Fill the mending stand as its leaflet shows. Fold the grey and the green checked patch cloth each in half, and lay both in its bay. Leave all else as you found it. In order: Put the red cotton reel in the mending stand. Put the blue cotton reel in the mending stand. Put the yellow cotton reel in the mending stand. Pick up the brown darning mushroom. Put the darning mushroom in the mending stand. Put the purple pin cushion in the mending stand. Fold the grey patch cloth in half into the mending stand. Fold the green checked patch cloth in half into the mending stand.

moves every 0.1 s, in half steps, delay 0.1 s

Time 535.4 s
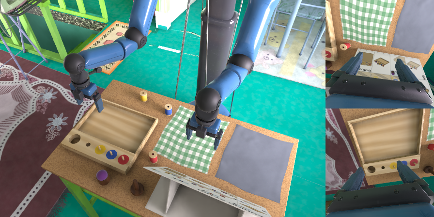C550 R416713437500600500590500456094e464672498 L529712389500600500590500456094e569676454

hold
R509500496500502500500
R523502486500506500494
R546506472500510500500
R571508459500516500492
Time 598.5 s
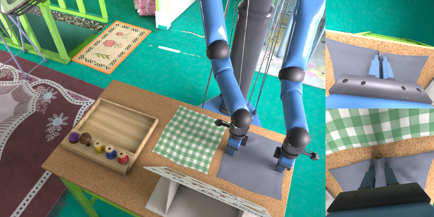C550 R567762408500600500545500589038e552683484 L612762386500600500455500411014e629702464

R502504500500500500490 L500502500500500500493
R502504500500500500490 L500502500500500500493
R502504500500500500490 L500502500500500500495
R502504500500500500490
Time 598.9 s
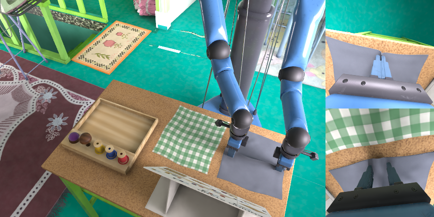C550 R567762408500600500545500589040e553683484 L612762386500600500455500411004e629702464

hold
R502504502498500498490
R502504502498500500490
R502504502500500500490
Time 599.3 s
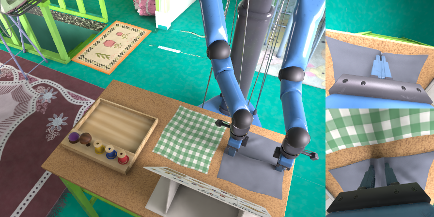C550 R567762408500600500545500589030e552684484 L612762386500600500455500411002e629702464

R502504500500500500490
R500504498500500500490
R500504498500500500490
R498504500500500500494
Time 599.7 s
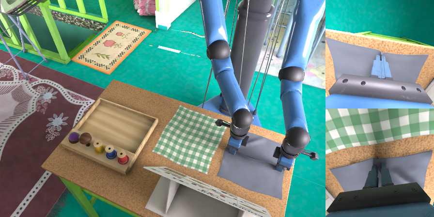C550 R567762408500600500545500589011e553683484 L612762386500600500455500411002e629702464

R498504500500500500495
hold
hold
R500478502495500503500 L500476498497500504500
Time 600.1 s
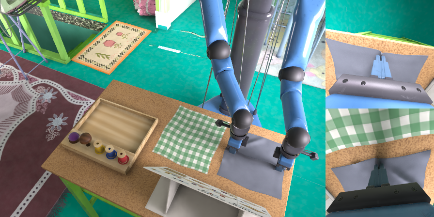C550 R567762408500600500545500589003e553683484 L612762386500600500455500411002e629702464

R500448502489500504500 L500446498491500504500
R500422500482500507500 L500422500484500507500
R498410500477500512500 L498410500477500512500
R498406498473500515500 L498406498473500515500
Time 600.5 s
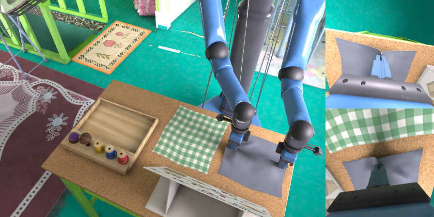C550 R567747408495599488545513588003e553691493 L612747385494599488455487412002e631705469

R499408496470500519500 L497408495468500516500
R497408495468500518500 L497410493466500516500
R495408495466500518500 L495410493466500518500
R486408497466500518500 L486410497468500518500
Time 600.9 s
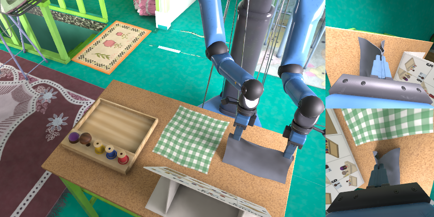C550 R567730407484593468542536583003e554696501 L611730384484593467458464417002e633707477

R473412505470500517500 L471414503470500517500
R442438517482500511500 L440438515480500510500
R411470528491500504500 L413470528
R396490533 L398490533
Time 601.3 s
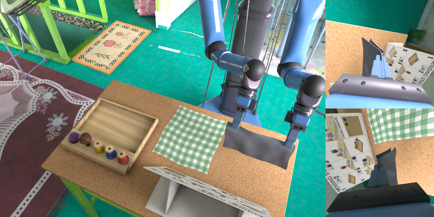C550 R558714409476584451538554575003e550701508 L602714387476584451462446425002e632708481

R394498534502500500500 L394498534502500500500
R396500535504500499500 L396500535502500498500
R399500536504500499500 L399500536504500499500
R399500536504500499500 L399500536504500499500
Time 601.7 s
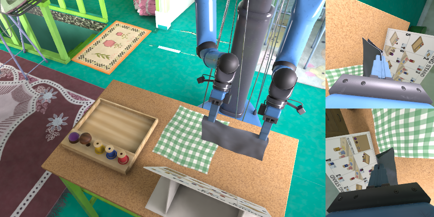C550 R534714416477585452538553576003e542704514 L579714394477585452462447424002e625707480

R397500535504500499500 L399498536
R397500535504500499500 L397500535504500499500
R397498535 L397500535
R397500535504502499500 L397498535504500499500
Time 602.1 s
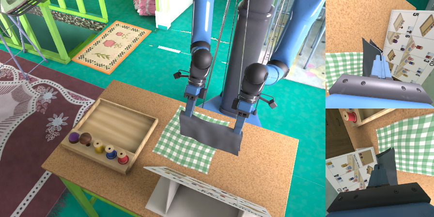C550 R509714425478587455538550578003e535705518 L554714403479587455462450422002e615704477

R399500536 L399498536
R397498535504500499500 L399500536504500499500
R397498535 L399500536
R397500535504500499500 L397498535504500499500
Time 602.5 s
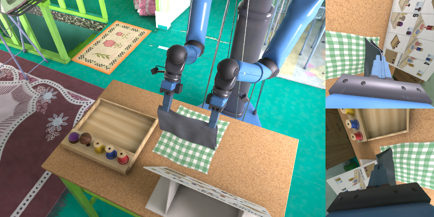C550 R489714432480588457539548579003e527704519 L534714409480588457461453421002e601699475

R397500535 L397498535
R399500536504500499500 L399498536502500500500
R404500534 L404498534504500501500
R421498528502500500500 L423498528
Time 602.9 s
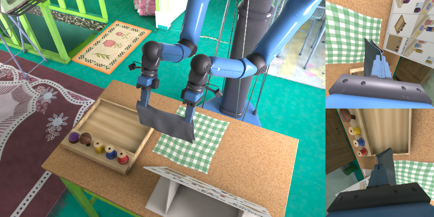C550 R467714439481589460539545580003e518702518 L511714417481589459461455420002e587691474

R446498518502500500500 L445498520502502500500
R467498512 L467500512
R482498507 L480498506500500500500
R491498502
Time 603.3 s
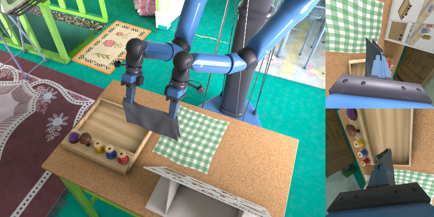C550 R455714443481590460539544581003e513701517 L500714421481590461461456419002e581686475

hold
hold
L500500500
hold
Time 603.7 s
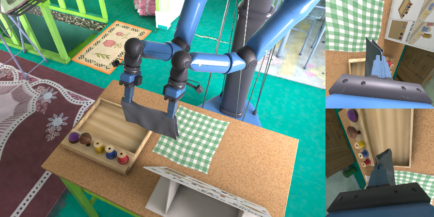C550 R455714443481590460539544581003e513701517 L500714421481590460461456419002e580686475

hold
hold
R502498500
hold
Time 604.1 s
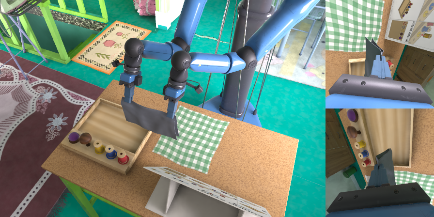C550 R455714443481590460539544581003e513701517 L500714421481590460461456419002e580686475

hold
hold
hold
B501494500
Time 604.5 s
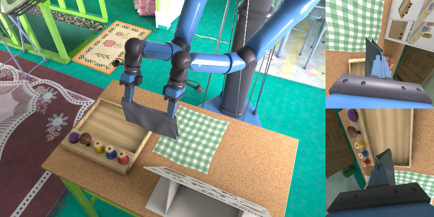C550 R455714443481590460539544581003e513701517 L500714421481590460461456419002e580686475

B503483501
B505470502
R491504504500500498500 L491502502500500498500 B506459501
B507450501
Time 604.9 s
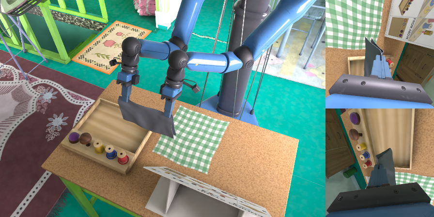C550 R448713445481590461539544581003e502701521 L492713423481590461461456419002e569686478

B508446502
B508446502
R502498498 B508449502
B507455502
